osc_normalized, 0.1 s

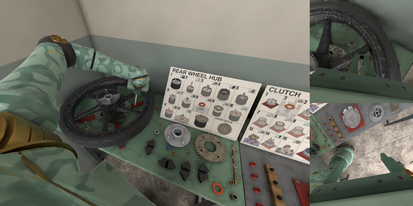R 314 -476 381, 1 0 -100, 0 -100 0, 110. L 534 462 106, 29 46 -84, 58 -78 -23, 16. Base. Head 35 45. Camera 135 47 570, 58 41 -71, 57 -82 0

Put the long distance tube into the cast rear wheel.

[0.000, 0.000, 0.000, 0.000, 0.000, 0.000, -1.00, 0.007, -0.010, 0.057, -0.008, 0.011, -0.041, 0.85, 0.000, 0.000, 0.000, 0.000, 0.000]
